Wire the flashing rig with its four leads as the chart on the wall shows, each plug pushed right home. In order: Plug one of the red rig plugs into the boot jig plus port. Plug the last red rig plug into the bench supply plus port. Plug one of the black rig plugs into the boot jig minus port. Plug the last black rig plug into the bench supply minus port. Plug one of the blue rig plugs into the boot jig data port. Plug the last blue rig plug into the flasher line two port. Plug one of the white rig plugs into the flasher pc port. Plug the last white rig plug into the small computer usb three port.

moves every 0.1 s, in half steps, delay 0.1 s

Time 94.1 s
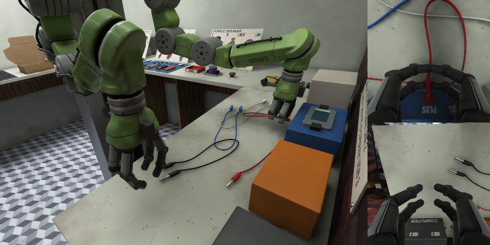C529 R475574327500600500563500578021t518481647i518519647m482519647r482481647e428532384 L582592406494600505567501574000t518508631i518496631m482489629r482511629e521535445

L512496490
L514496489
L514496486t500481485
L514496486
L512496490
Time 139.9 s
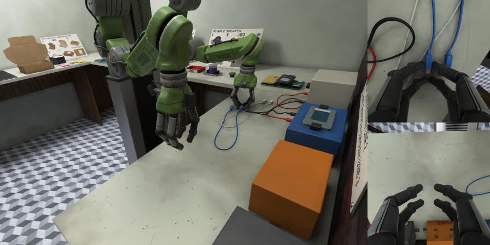C529 R494574357500600500563500578021t518481647i518519647m482519647r482481647e453534418 L560597453493600503407493536011t519512647i518486647m482493647r482507647e510543505

Lt500472484i500539476m500535474r500465474
Lt500470481i500542472m500537471r500463471
L498496501
L498490501
L500482500499502498500
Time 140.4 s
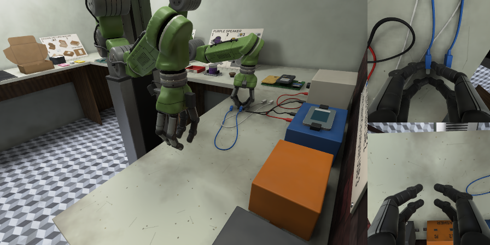C529 R494574357500600500563500578021t518481647i518519647m482519647r482481647e453534418 L560597453493600503407493536005t519509646i518488646m482495645r482505645e510542505

L499470493498510494500
L497458484494520489500
L495456468488536479500
L493460454482552471500
L494468445475562469500
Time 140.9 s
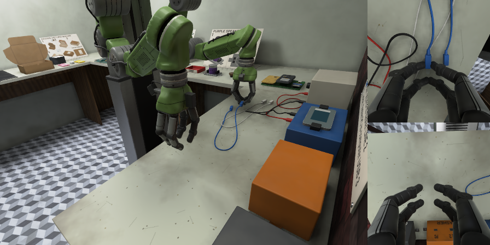C529 R494574357500600500563500578021t518481647i518519647m482519647r482481647e453534418 L560589449502600498413503550005t519509646i518488646m482495645r482505645e508542506

R501498504 L496474444470566470500
R513496516502500496500 L497480443464566472500
R530492530502500490500 L499486444461568477500
R559488547503500485500 L501490445458568483500
R585484563505500478500 L500492443456568487500
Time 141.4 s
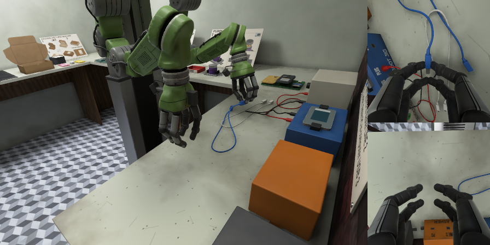C529 R497573359503600501563497578021t518481647i518519647m482519647r482481647e453534419 L560582432517592464460540583005t519509646i518488646m482495645r482505645e503550512

R594482581507500474500 L502492442454568494500
R591482596509500472500 L503492441453568499500
R584480607509500472500 L506492441453566505500
R580480611507502471500 L506492441454566509500
R580482608509502472500 L505492442457566514500
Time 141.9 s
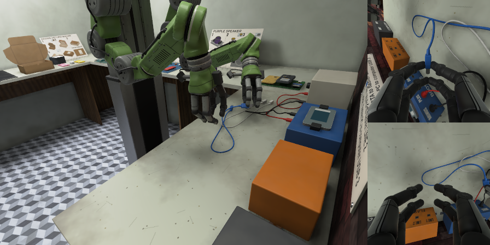C529 R520569382524597506560480577021t518481647i518519647m482519647r482481647e454543423 L560580415486568428512573567005t519509646i518488646m482495645r482505645e509556507

R582486601511502473500 L504492445463560517500
R578498583510502477500 L504492458471546516500
R566514562506502482500 L504494473482530512500
R544522539504502489500 L500496487492514506500
R522520521 L496496498497504503500
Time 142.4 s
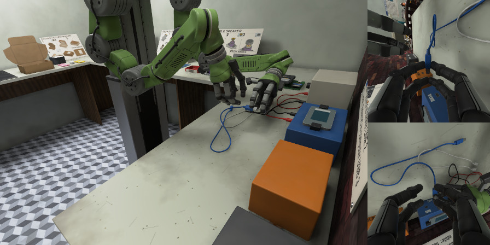C529 R542568405543589511557463574021t518481647i518519647m482519647r482481647e456554427 L560578402445542428525591533005t519509646i518488646m482495645r482505645e531552492

R506512508502500496500
hold
L500498500
hold
hold
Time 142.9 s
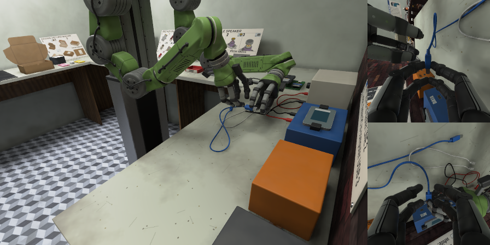C529 R545571408546588512556461573021t518481647i518519647m482519647r482481647e456556427 L560577402443540428525592531005t519509646i518488646m482495645r482505645e532552491

hold
R501506502
R507514502503502500500
R511522504
R513526503501500502500
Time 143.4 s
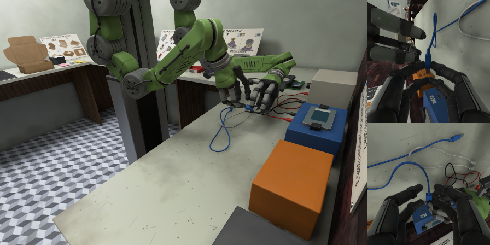C529 R546572408546588513556460573021t518481647i518519647m482519647r482481647e457557427 L560577402443540428525592531005t519509646i518488646m482495645r482505645e532552491

R511520504
R505514503t500503500i500497500m500497500r500503500
R501506502t500505500i500495500m500495500r500505500
Rt500505500r500505500
Rt500505500i500495500m500495500r500505500
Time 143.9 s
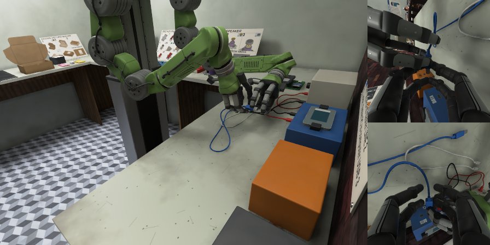C529 R548577408545588513557460572017t518484647i518517647m482517647r482483647e457558427 L560577402443540428525592531005t519509646i518488646m482495645r482505645e532552491

Rt500505500i500495500m500499500r500501500
Rt500505500i500495500
Rt500505500i500495500m500500499
Rt500505500i500495500
Rt500505500i500495500
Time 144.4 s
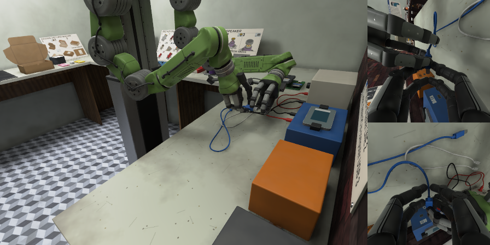C529 R548577408545588513557460572002t518491647i518510647m482515647r482485647e457558427 L560577402443540428525592531005t519509646i518488646m482495645r482505645e532552491

Rt500506500i500494500
Rt500507499i500492499
Rt500509496i500488495m500491497r500510497 Lt499472482i500542471
Rt500522488i500471483m500474488r500527487
Rt500532479i500458469m500461476r500540475
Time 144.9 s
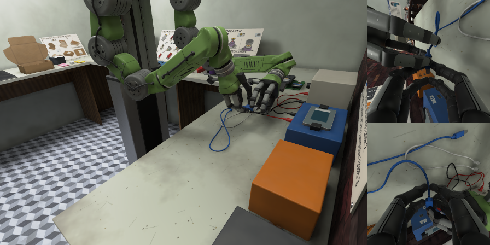C529 R548577408545588513557460572001t518492649i518509649m482516647r482485647e457558427 L560577402443540428525592531005t519509646i518488646m482495645r482505645e532552491

Rt500534477i500455465m500458472r500542471 Lt500478488i500534480m500529481r500471481
Lt500492497i500513495m500511495r500489495
R498498501i500456466 Lt500501500i500500501m500499500r500501500
Lt500501500i500499500
Lt500502499i500499499m500499499r500501499
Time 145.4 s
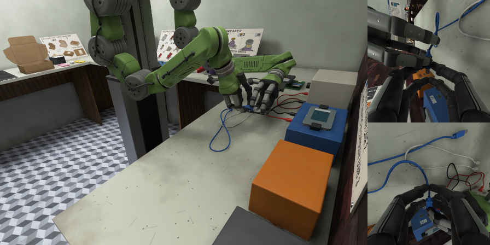C529 R548578408545588513557460572000t519494648i518508647m482513646r482488646e457558427 L560577402443540428525592531008t518510646i518486647m482494645r482506646e532552491

Lt500502499i500499499m500499499r500501499
Lt500506500i500495500m500493500r500507500
Lt500507501i500492500m500490501r500510501
Lm500490502r500510502
Li500498500
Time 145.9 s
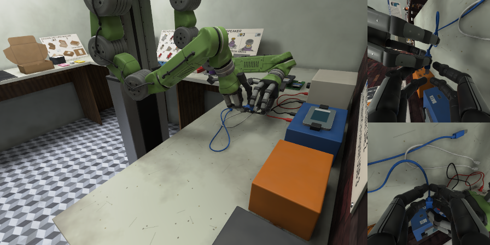C529 R549577408545588513557460572000t519494647i518508647m482513646r482488646e457558427 L560577402443540428525592531016t518515646i518482646m482490645r482510645e532552491

L500498503i500502500
L505496506i500503500
L513492513m500499500r500501500
L527490524
L537492537502498499500i500501500
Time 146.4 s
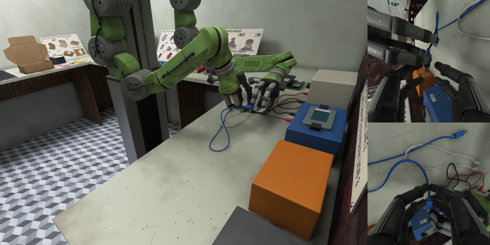C529 R548577408545588513557460572000t519494647i518508647m482513646r482488646e457558427 L561577403443540428525592531022t518518647i518480646m482482647r482518647e533552491

L536502548505490496500
R500500500 L526510554511480491500
R510506490491502508500 L512512552521462488500
R524514475480502516500 L504508543531446485500
R544526459467502526500 L507506531537438485500
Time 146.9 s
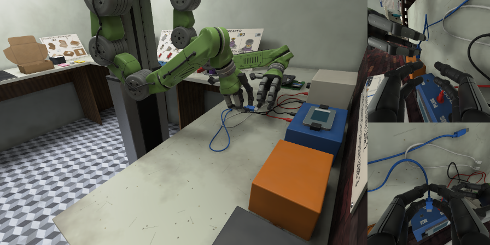C529 R550578407543589511558463573000t519494647i518508647m482513646r482488646e459557427 L570578415457549424524587543022t518519647i518481646m482481647r482519647e528553498

R560538444458502531500 L510504522541434487500
R561540445465500526500 L494504531543430493500
R550536457477500516500i500457467 L471504544543430499500
R530524473488500507500 L445504560543430506500
R514514486 L432504571542430510500
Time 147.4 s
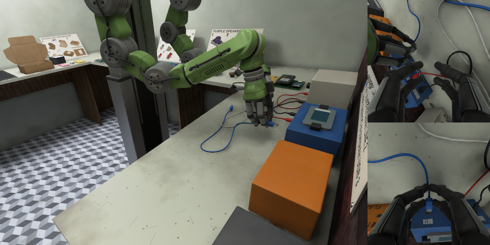C529 R563588394522596485563498578000t519495647i518507647m482513646r482488646e478551424 L570581425506578438491562578022t518519647i518481646m482481647r482519647e507554508

R503506495 L439504568541430516500
L454506558539432523500
L468510549537432527500
Re500502500 L477514547532434530500e521466475
L476520553528438531500e515482480
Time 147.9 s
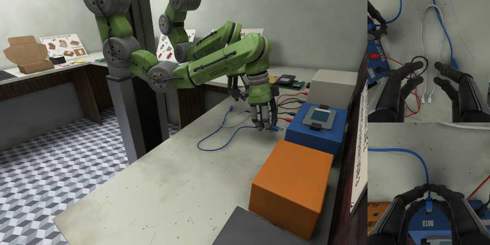C529 R565590392521596483562500578000t519495647i518507647m482513646r482488646e480551423 L557582442519596479434528570022t518519647i518481646m482481647r482519647e501545514

L473526558521446529500e505494493
Re500502500 L473526553513462523500e495496504
L479522540510476515500
L488514523
L496504508503498503500
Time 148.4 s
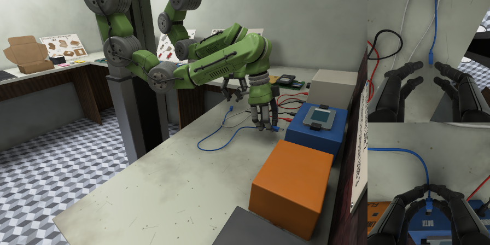C529 R565590392522596483562500578000t519495647i518507647m482513646r482488646e480551423 L551588455501600499407501538022t518519647i518481646m482481647r482519647e502543513

hold
L499500498
L497500500500500500500
hold
R496498501
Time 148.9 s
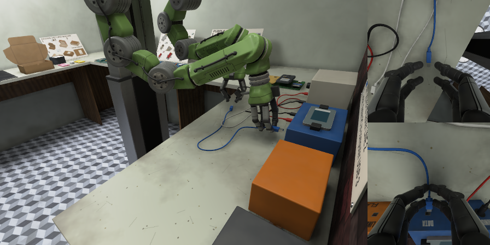C529 R565590392522596483562500578000t519495647i518507647m482513646r482488646e480551423 L551589456500600500407500537022t518519647i518481646m482481647r482519647e502542513

L496500501
Ri500458468
Rt501530479
hold
hold
R502498493500500503500
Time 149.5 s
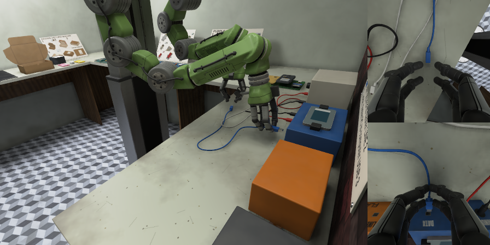C529 R565590392522596483562500578000t518496646i518506647m482513646r482488646e480551423 L550589456500600500407500537022t518519647i518481646m482481647r482519647e501542514

R506498488501500504500
R507498487501498504500
R505498491
R505498493
R505498493500500500500
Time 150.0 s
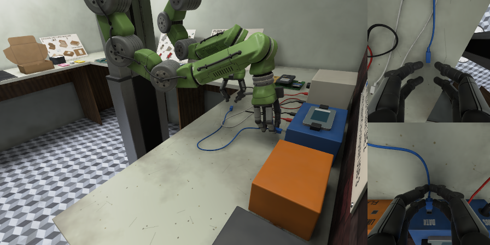C529 R566590390519597483562501579000t518496646i518506647m482513646r482488646e483549422 L550589456500600500407500537022t518519647i518481646m482481647r482519647e501542514

R505498493
R505498493
R506498495
R506498495m500459473
R503498495
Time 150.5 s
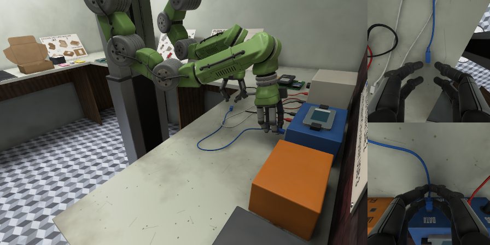C529 R568590388519597484562501579000t518496646i518506647m482513646r482488646e485548421 L550589457500600500407500537022t518519647i518481646m482481647r482519647e501542514

R503498495
hold
hold
R506498492
R514498486
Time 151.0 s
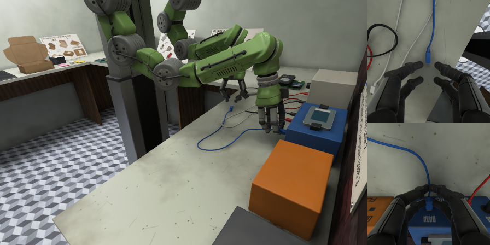C529 R569590388519597484562501579000t518496646i518506647m482513646r482488646e486548420 L550589456500600500407500537022t518519647i518481646m482481647r482519647e502542514

R516496485
R516496487
R511498488
hold
hold
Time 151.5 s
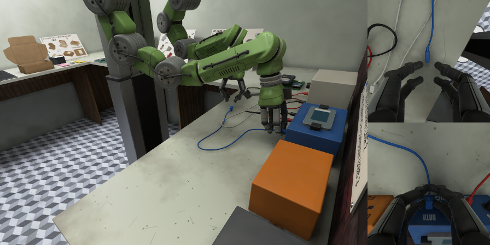C529 R570590387518597484562501579000t518496646i518506647m482513646r482488646e488547419 L550589457500600500407500537022t518519647i518481646m482481647r482519647e502542514

hold
R503498495t501526482i500462472m500463476r500538475 L502514496
R497498500500500500500t501510492i500480487m500478489r500522488 L503528495
R497498500t501491499i500504498m500499499r500500498 L505536496
Rt501484500i500514500m500507501r500492500 L502536499t500497500i500502500m500503500r500497500
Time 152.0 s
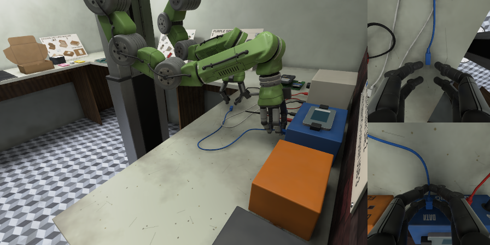C529 R570590387518597484562501579000t518495646i518505646m482513646r482488646e487547419 L551593456500600500407499537022t518519647i518481646m482481647r482519647e502544514

R497498500t501483502i500517502m500508501r500492501 L498528501t500495500i500504500m500505500r500495500
Ri500516501m500507501r500492501 L497516503t500495500i500504500m500505500r500495500
R494490505t500497500i500507500m500503500r500497500 Lt500495500i500504500m500505500r500495500
R489484509t500501500i500501500 Lt500495500i500504500m500505500r500495500
R484474513i500497500m500499500r500501500 Lt500495500i500504500m500505500r500495500
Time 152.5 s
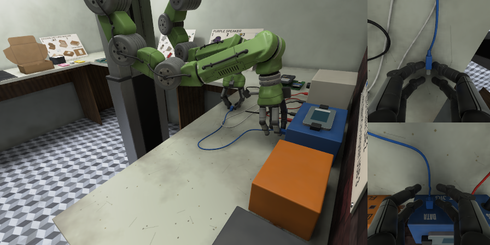C529 R569589387518597484562501579028t519478647i518523646m482521647r482479646e487547420 L551598456500600500407500537011t518513647i518485646m482486647r482513647e501546514

R481468515 Lt500499500i500499500m500505500r500495500
R486468514 Lm500505500r500495500
R488478510 Lm500505500r500495500
Lt500494498i500509497m500507497r500493497
R497496503 Lt500482491i500525488m500522487r500478487
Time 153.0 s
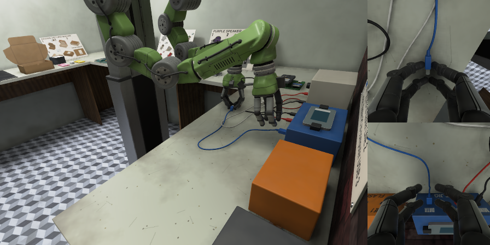C529 R566582390519597484562501579024t519480647i518520646m482520647r482480646e485547421 L551598456500600500407500537011t518511647i518484647m482493647r482507647e501546514

Lt500473484i500538477m500535475r500465475
Lt500470481i500540473m500537471r500463471
Lt500471482
Lm500536473
L497496500t500472483r500464473
L497488500
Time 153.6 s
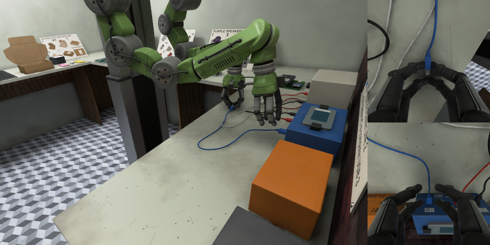C529 R566582390518597484562501579024t519480647i518520646m482520647r482480646e485546421 L551598456500600500407500537005t518508646i518487646m482495645r482505645e501546514

L498476494497504497500
L497462484495514491500
L495452465490528482500
L491454445484544471500
L490460431475556466500
